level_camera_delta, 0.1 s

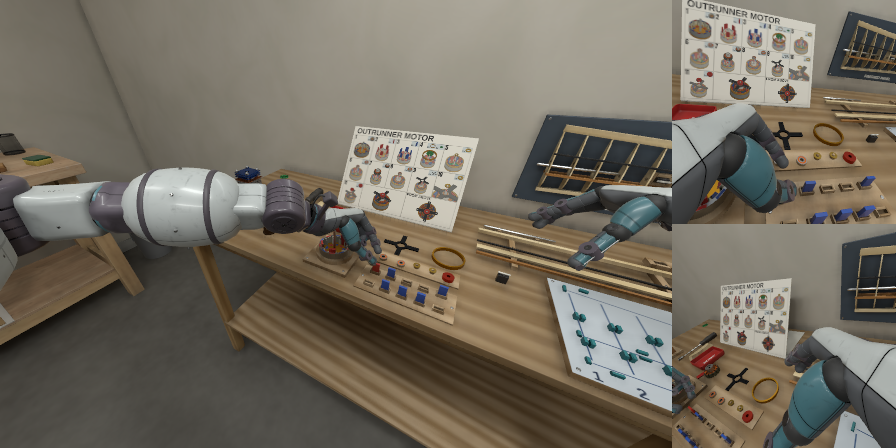R 414 261 367, -66 74 15, 24 1 97, 119, tips 21 -14 152, 30 130 154, 6 130 155. L 92 378 462, 60 76 -25, -39 1 -92, 9, tips 21 -37 153, 23 -79 155, 9 -54 92. Base. Head 29 32. Camera 438, 0 54 84, 100 0 0

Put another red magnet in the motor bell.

R500500500t500500500i500500500m500500500 L500512500497493500501t500500500i500501500m500500500 B500500500 E500500
